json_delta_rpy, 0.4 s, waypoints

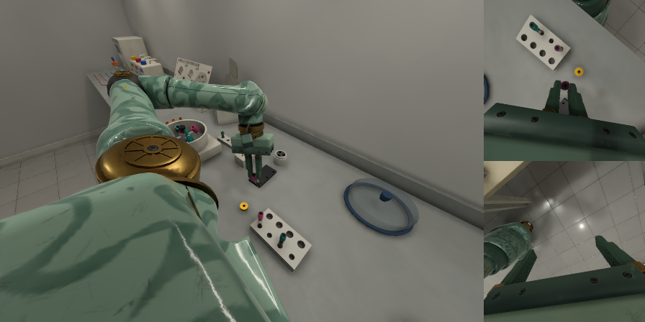R 198 -677 196, 0 0 -100, 0 -100 0, 110. L 298 360 165, -4 -32 -95, -69 70 -20, 15. Base. Head 65 43. Camera 121 75 528, 31 66 -68, 91 -42 0

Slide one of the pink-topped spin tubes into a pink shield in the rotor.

{"right": {"position": {"x": 0.0, "y": 0.2, "z": 0.3}}, "left": {"position": {"x": -46.6, "y": 154.4, "z": 31.9}, "rotation": {"roll": 1.6, "pitch": -6.0, "yaw": 0.0}, "grip": 0.09}, "base": {"forward": 0.1, "left": -0.1, "turn_left": 0.0}}
